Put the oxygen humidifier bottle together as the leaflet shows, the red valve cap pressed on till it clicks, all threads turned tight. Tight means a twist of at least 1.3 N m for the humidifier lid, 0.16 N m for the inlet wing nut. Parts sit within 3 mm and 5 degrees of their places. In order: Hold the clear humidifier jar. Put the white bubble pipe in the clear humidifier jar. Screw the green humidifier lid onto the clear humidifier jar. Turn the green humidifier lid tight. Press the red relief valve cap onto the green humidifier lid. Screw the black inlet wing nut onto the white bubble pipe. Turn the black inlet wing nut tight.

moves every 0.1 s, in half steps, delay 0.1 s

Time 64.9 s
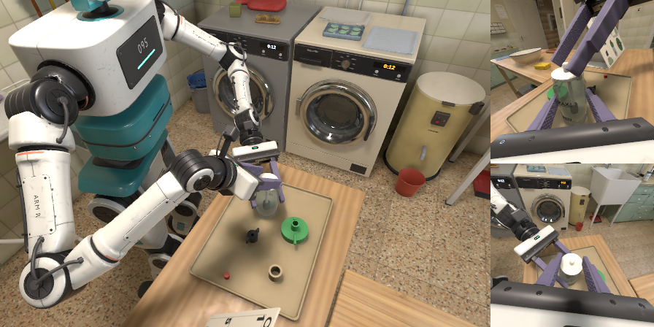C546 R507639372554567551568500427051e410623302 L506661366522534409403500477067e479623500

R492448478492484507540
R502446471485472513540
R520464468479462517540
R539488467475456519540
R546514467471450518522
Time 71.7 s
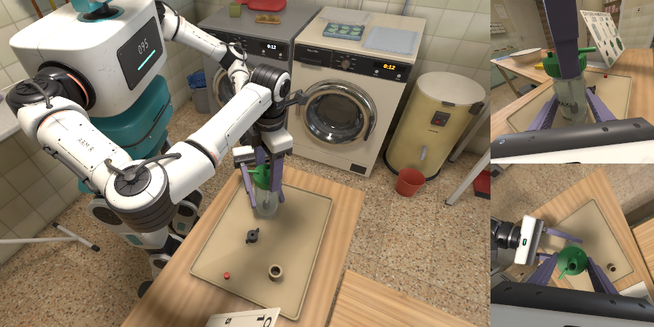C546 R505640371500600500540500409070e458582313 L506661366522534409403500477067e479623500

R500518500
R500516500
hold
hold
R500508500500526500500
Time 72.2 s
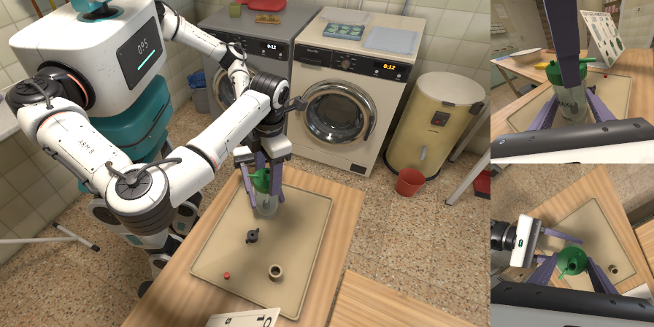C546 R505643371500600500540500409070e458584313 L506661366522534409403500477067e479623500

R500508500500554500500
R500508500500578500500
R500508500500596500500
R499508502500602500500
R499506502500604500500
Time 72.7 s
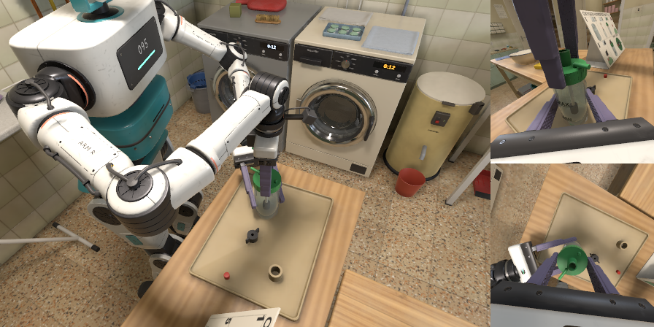C546 R505643371500600500476500403070e457585313 L506661366521534409403500477067e479623500

R499506502500604500500
R499506502500602500500
R499506502500602500500
R500506500502604501500
R500504500502604501500
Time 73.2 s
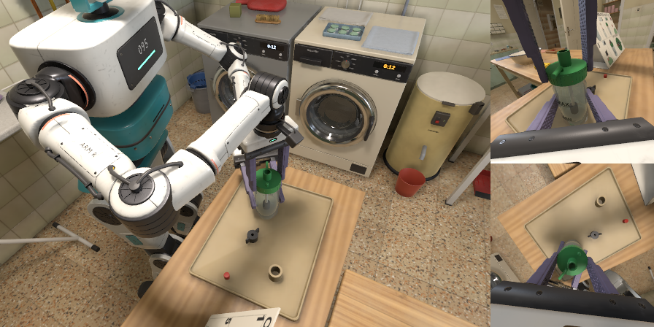C546 R505644371500600500403500475070e458587314 L506661366521534409403500477067e479623500

R499504502500600500500
R499504502500582500500
R499504502502558501538
R499504502502532501500
hold
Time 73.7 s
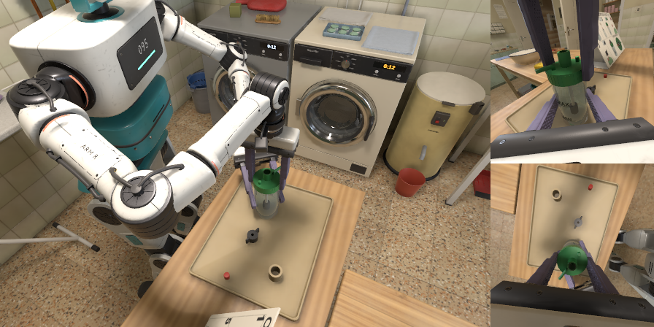C546 R505644371500600500408500538080e458588314 L506661366521534409403500477067e479623500

hold
hold
hold
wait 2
R501500498500474500500
R501500498500442500500
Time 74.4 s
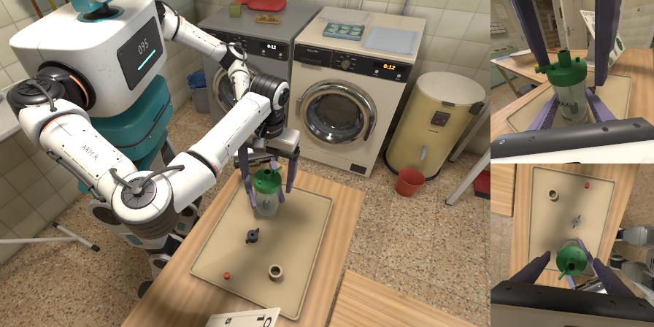C546 R505644371500600500407500537108e458588314 L506661366522534409403500477067e479623500

R500498500500418500500
R500498500500402500500
R500500500500394500500
R500500500500394500500e498486496
R500500500501394498500
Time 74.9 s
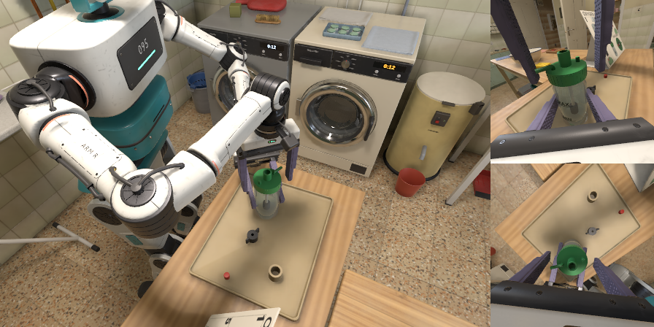C546 R505644371500600500408500461108e458587314 L506661366522534409403500477067e479623500

R500500500501394498500
R500500500500394500500
R500500500500392500500
R500500500500392500500
R500500500500394500500
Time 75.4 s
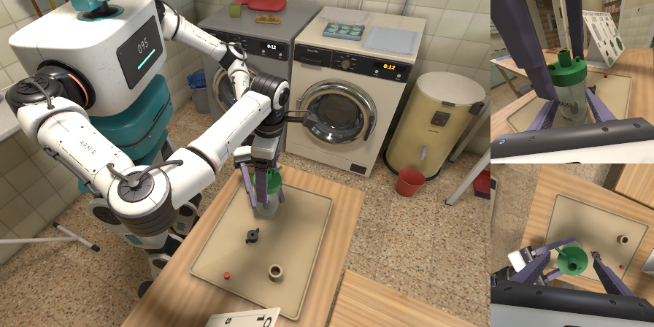C546 R505644371500600500496500400108e458585313 L506661366522534409403500477067e479623500

R500500500500394500500
R500500500500394500500
R500500500500394500500
R500500500500394500500
R500500500500394500500
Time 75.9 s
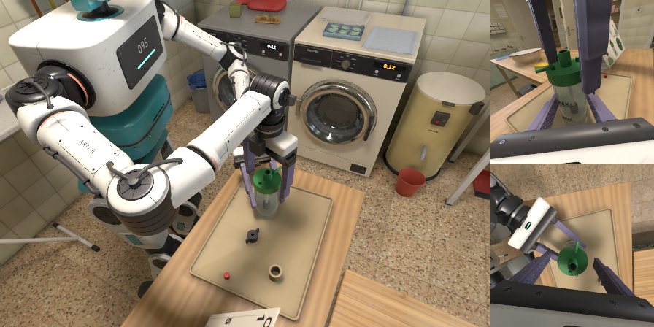C546 R505644371500600500583500445108e458584313 L506661366522534409403500477067e479623500

R500500500500392500500
R500498500502392501500
R503498500502394501500
R503500500500394500500
R500500500500394500500
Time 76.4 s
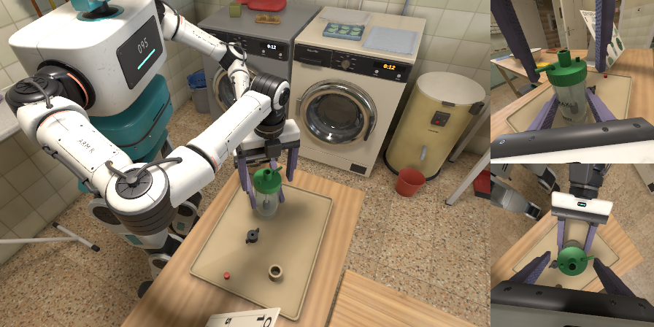C546 R505644371500600500594500534108e458583313 L506661366522534409403500477067e479623500

R500500500500394500500
R500500500500394500500
R500500500500392500500e502492501
R500500500500392500500
R500500500500394500500
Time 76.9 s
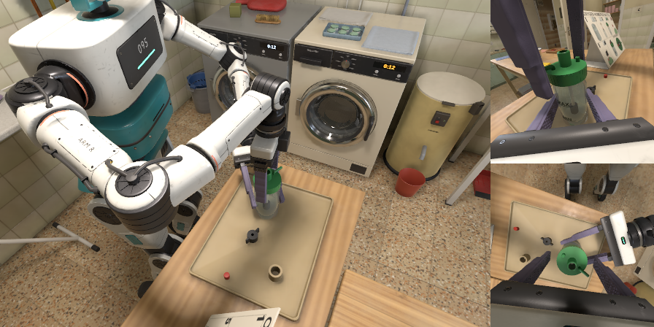C546 R506644371500600500509500600108e458582313 L506661366522534409403500477067e479622500

R500500500500398500500
R500500500500416500500
R500500500500440500500
R500500500500468500500
hold
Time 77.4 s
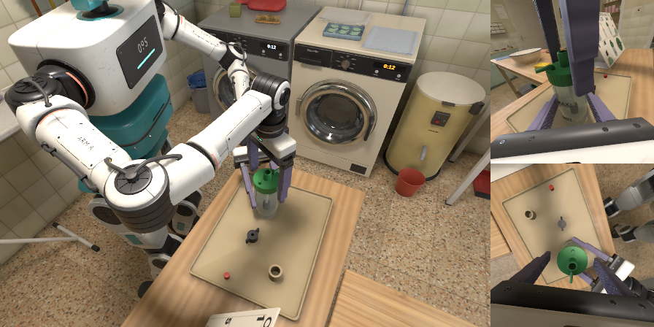C546 R506644371500600500437500578108e458582313 L506661366522534409403500477067e479622500

hold
R500500500500502500460
R500500500500500500460
R500500500500500500460
hold
R500500500500500500460
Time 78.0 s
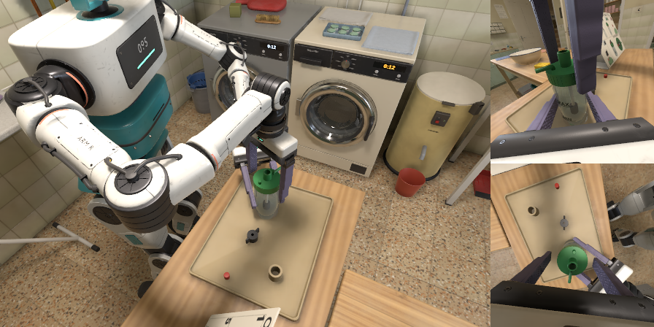C546 R506644371500600500436500577083e458582313 L506661366522534409403500477067e479622500

R500500500500500500460
R500500500500500500490
R500500500500500500490
R500500500500500500490
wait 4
R500500500500528500500
R500500500500558500500
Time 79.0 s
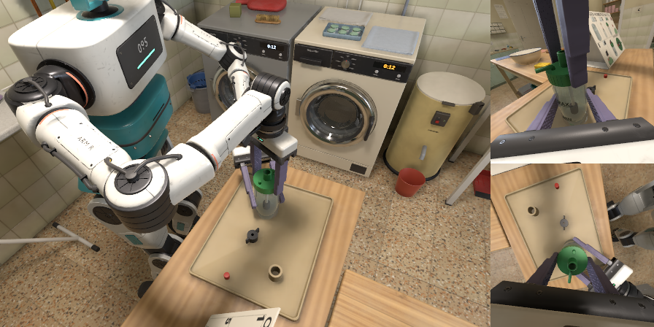C546 R505644371500600500438500579070e458582313 L506661366522534409403500477067e479622500

R500500500500582500500
R500500500500600500500
R500500500500606500500
R500500500500606500500
R500500500500608500500e502496501
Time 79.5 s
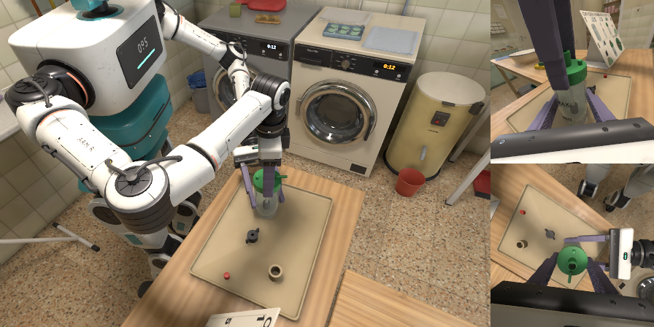C546 R506644371500600500520500598070e458583313 L506661366521534408403500477067e479622500

R500500500500608500500
R500500500500608500500
R500500500500608500500
R500500500500608500500
R500500500500608500500
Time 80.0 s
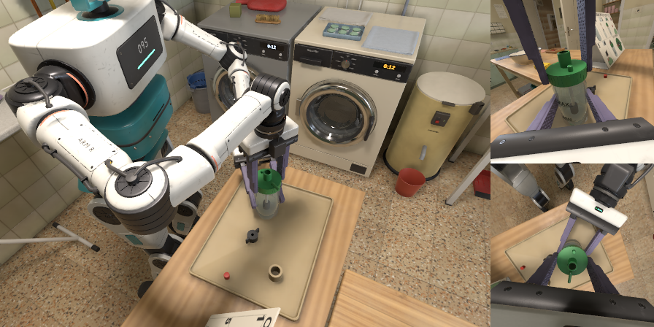C546 R506644371500600500591500542070e457583313 L506661366521534408403500477067e479622500

R500500500500606500500
R502500501500606500500
R502500501500608500500
R502500501500608500500
R500500500500608500500
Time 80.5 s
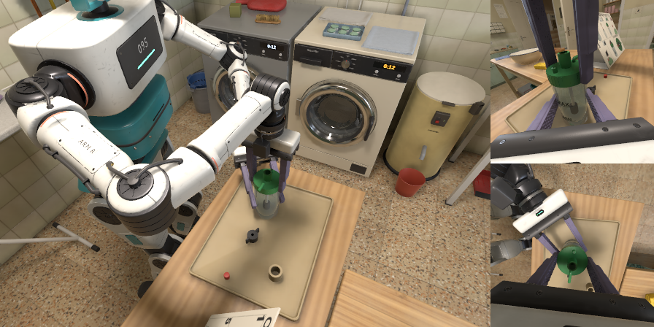C546 R505644371500600500577500436070e458584314 L506661366521534408403499477067e479622500

R500500500500608500500
R500500500500608500500
R502500501500608500500
R502500501500608500500e500500500
R502500501501608498500
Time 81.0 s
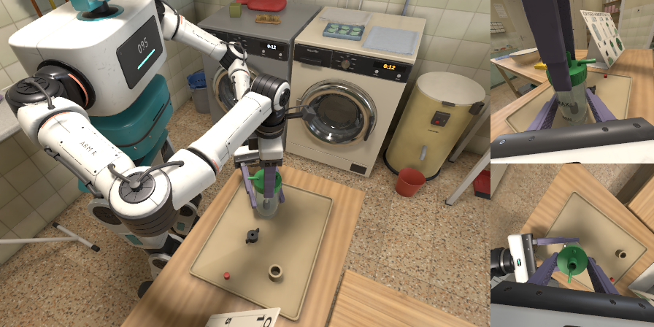C546 R505644371500600500484500401070e458586314 L506661366521534409403499477067e479622500

R500500500501608498500
R500500500500608500500
R502500501500608500500
R502500501500608500500
R503500500501606498500
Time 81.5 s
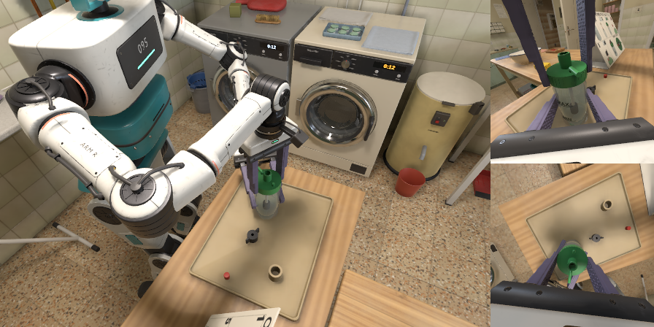C546 R505645371500600500407499463070e458587314 L506661366521534409403500477067e479622500

R501500498501604498500
R500500500500586500500
R500500500500560500538
R502500501500532500500
hold
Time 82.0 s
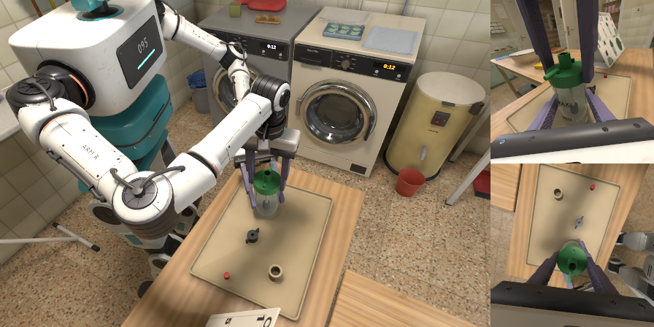C546 R505645371500600500407500536070e458589314 L506661366521534409403500477067e479622500

hold
hold
hold
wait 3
R498500499
hold
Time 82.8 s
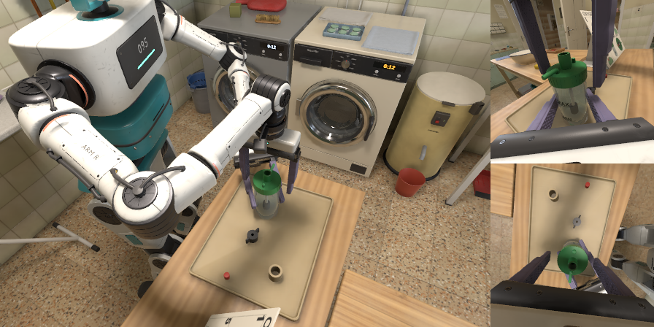C546 R506645371500600500408500540108e458589314 L506661366522534409403500477067e479623500

hold
hold
R500500500500476500500
R500500500500446500500
R500500500500422500500
R498500499500408500500e500488497
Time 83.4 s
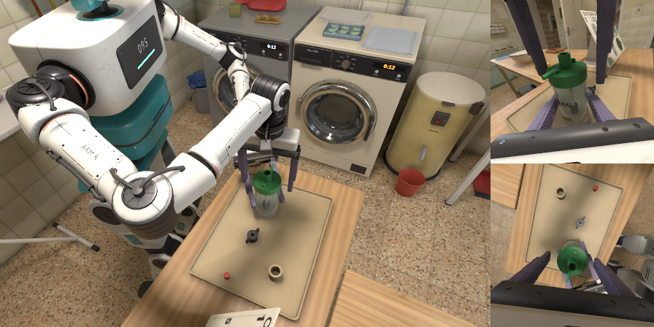C546 R505645371500600500402500521108e458588314 L506661366522534409403500477067e479622500

R498500499500402500500
R500500500501400498500
R500500500501400498500
R500500500500400500500
R500500500500400500500
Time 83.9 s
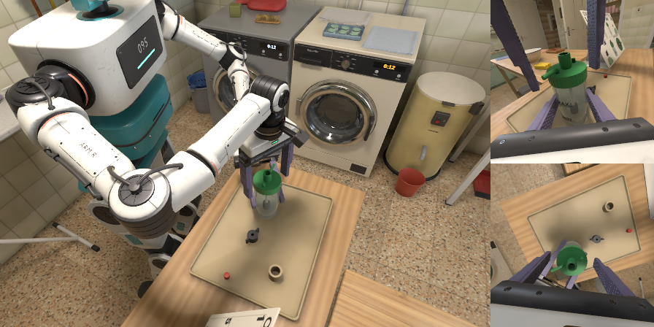C546 R505645371500600500425500434108e457586313 L506661366522534409403500477067e479622500

R500500500500400500500
R500500500500400500500
R500500500500400500500
R500500500500400500500
R500500500500400500500
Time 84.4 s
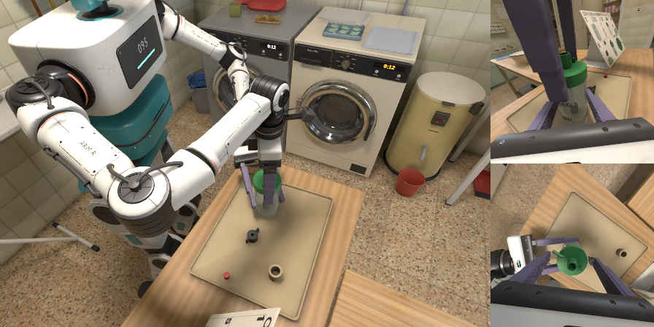C546 R505645371500600500512500401108e457585313 L506661366522534409403500477067e479622500

R500500500500400500500
R500500500500400500500
R500500500502400501500
R499500502502400501500
R500500500500400500500
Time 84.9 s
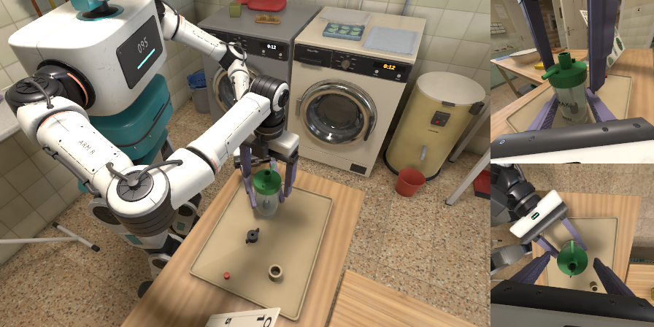C546 R505645371500600500589500454108e457584313 L506661366522534409403500477067e479622500

R500500500500400500500
R500500500500400500500
R500500500500400500500
R498500499500400500500e498488496
R498500499500400500500
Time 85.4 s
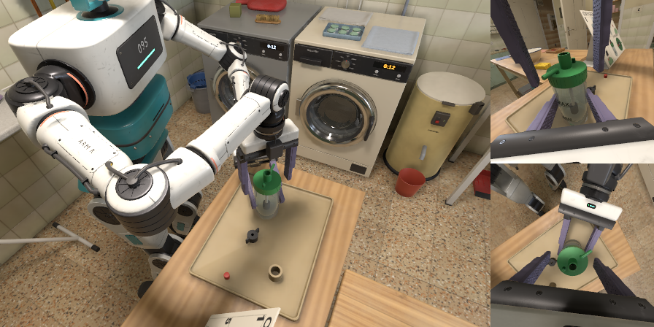C546 R505645371500600500588500547108e457584313 L506661366522534409403500477067e479622500

R500500500500400500500
R500500500500400500500
R500500500500400500500
R500500500500402500500
R500500500500420500500
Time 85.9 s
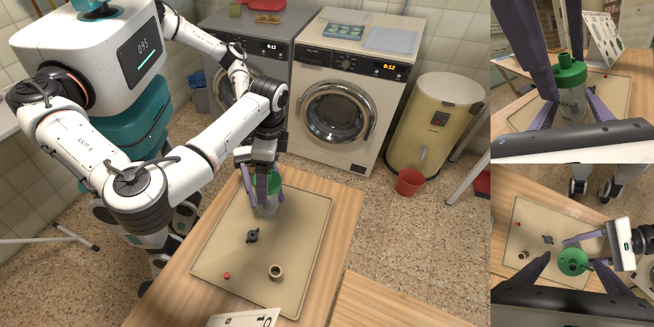C546 R505645370500600500511500599108e457582313 L506661366522534409403500477067e479623500

R500500500500444500500
R500500500500472500500
R500498500500492500500
hold
R501500498500500500460
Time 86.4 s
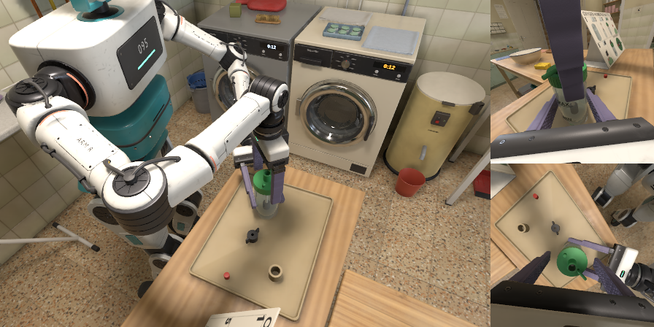C546 R505645371500600500467500594108e457582313 L506661366522534409403500477067e479623500

R501500498500500500460
R500500500500500500460
hold
R500500500500500500460
R500500500500500500460
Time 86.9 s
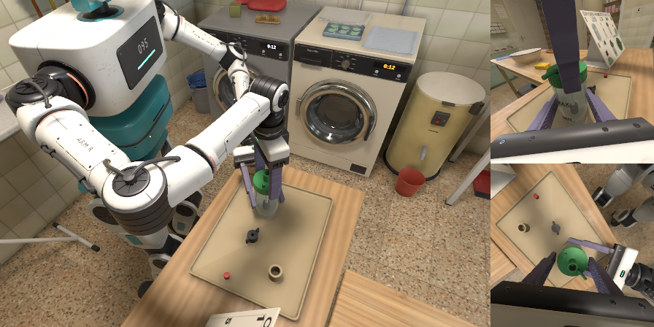C546 R505645371500600500466500594070e457582313 L506661366522534409403500477067e479623500

R500500500500500500490
R500500500500500500490
R500500500500506500490
R500500500500528500500
R500502500500554500500
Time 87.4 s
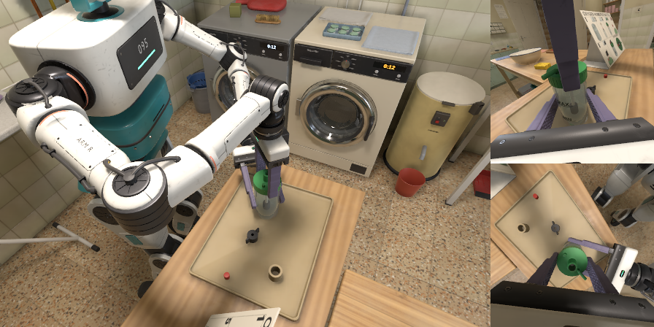C546 R505645371500600501471500596070e457582312 L506661366521534408403500477067e479622500

R500502500499578502500
R501502498499596502500
R501502498500604500500
R500502497500606500500
R500502497499604502500
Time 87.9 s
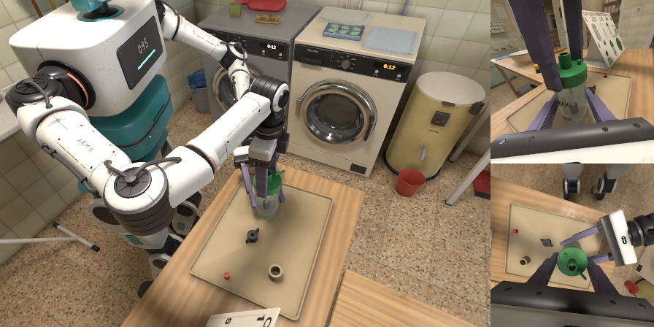C546 R505645371500600501551499586070e457583313 L506661366521535409403500477067e479622500

R500502497499604502500
R500502497499606502500
R500502497499606502500
R500502497499604502500e500496500
R497502498499604502500
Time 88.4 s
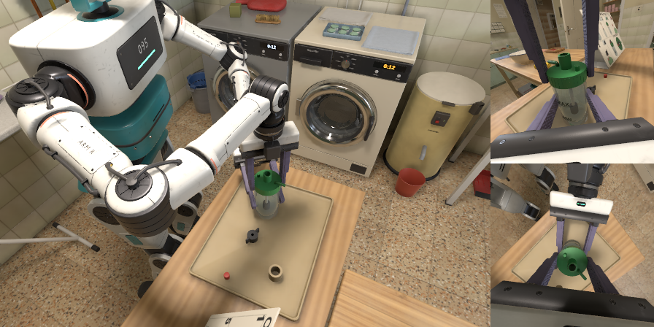C546 R505645371500600500600500503070e457584313 L506661366521535409403500477067e479622500

R497502498499606502500
R498502499500606500500
R498502499500604500500
R498502499500604500500
R498502499500604500500
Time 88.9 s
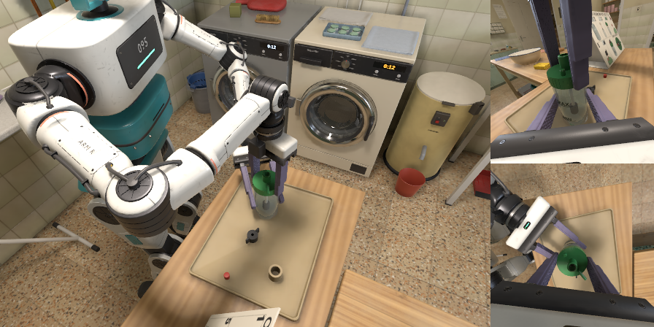C546 R505645371501600500564500423070e457585313 L506661366521534409403500478067e479622500

R498502499502604501500
R497502500502606501500
R497502500500606500500
R497502500500604500500
R499502502500600500500
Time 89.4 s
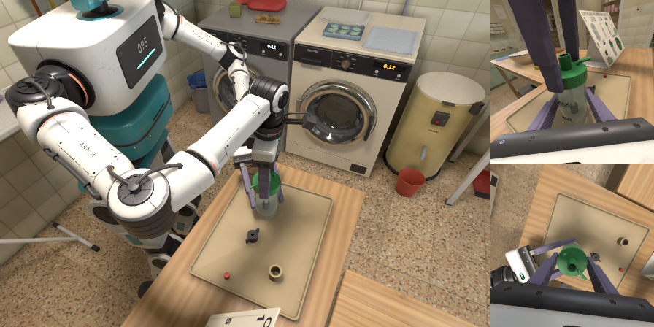C546 R505645370500600500460500408070e457587313 L506661366521534408403501478067e479622500

R499502502502586501500
R499502502500568500500
R499502502500552500500e498496496
R499502502500542500500
R500502500502536501500
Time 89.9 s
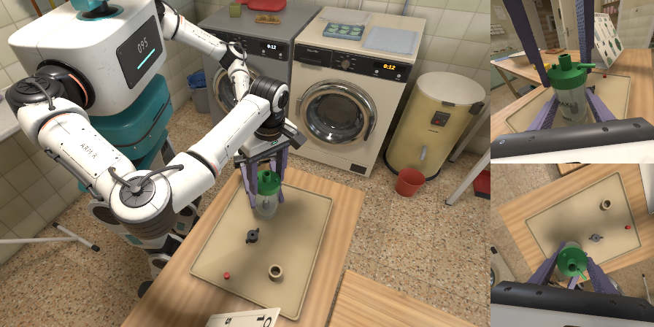C546 R505645370500600499412500452070e457587313 L506661366519534408402500480067e481620500

R502502501501530498500
R500502500501520498500
R501502498500514500500
hold
hold
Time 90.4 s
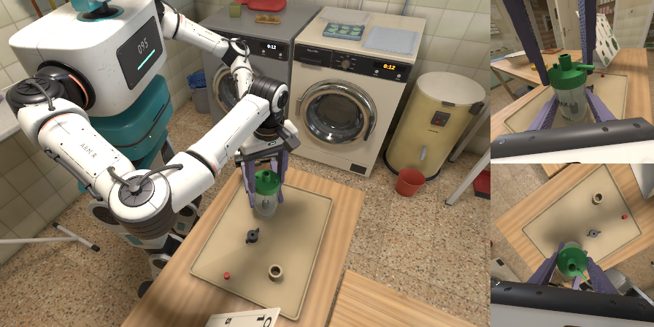C546 R505645371500600500407500462070e457587313 L505661366517534408402500481066e482619500

R501502498500512500538
hold
hold
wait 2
R500500503
hold
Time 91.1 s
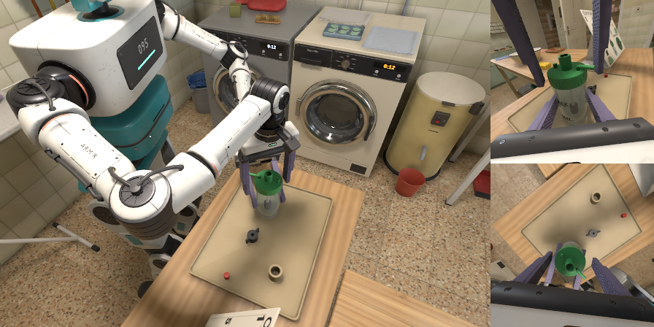C546 R505646370500600500406499466108e457587313 L507661366522534409403500477066e479622500

hold
hold
hold
R500478500
R500452500500496500500
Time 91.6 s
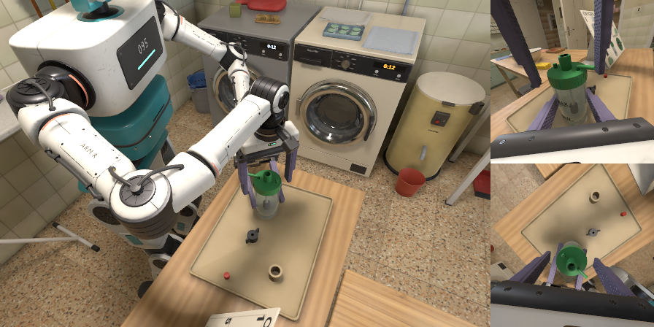C546 R505644370500600500405500467108e457586314 L506661366522534409403500477066e479623500

R498430496500484500500
R495418491500468500460e497442490
R486420476500454500460e483438479
R478432460500444500460e469446468
R469464443502434501500e453468456
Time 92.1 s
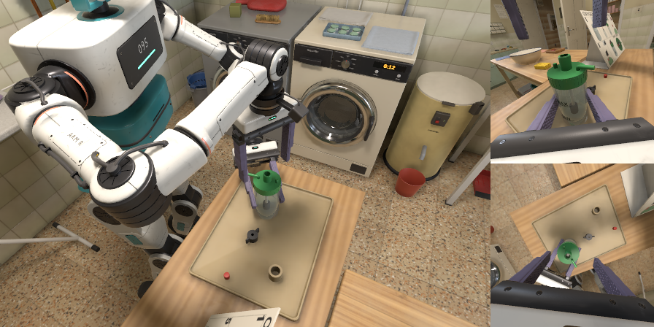C546 R503625367501600500419500442108e456576311 L506661366522534408403500477066e479622500

R460496431500428503500
R457524425499420502460
R458540427500414500460
R462550432500412500500
R465558437500410500500
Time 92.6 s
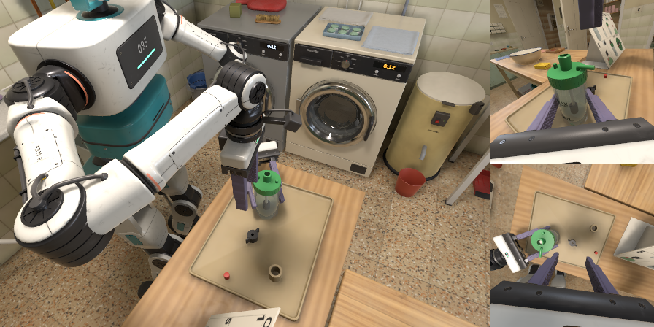C546 R491630345501600500489500401068e437577296 L506661366522534409403500477066e479622500

R466564440499410502500
R466568440500410500500
R468574444500414500500
R469580448500418500500
R475580455500428500500
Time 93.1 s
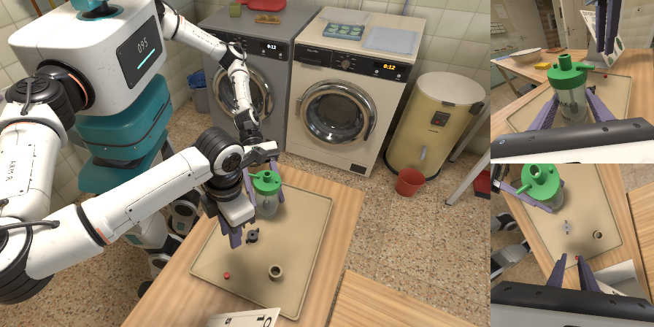C546 R482650329500600500566500425028e419583289 L506661366522534409403500477066e479622500

R480576461500442500500
R486562476500460500500
R493544489500476500500
R498522496498488499500
R498506499
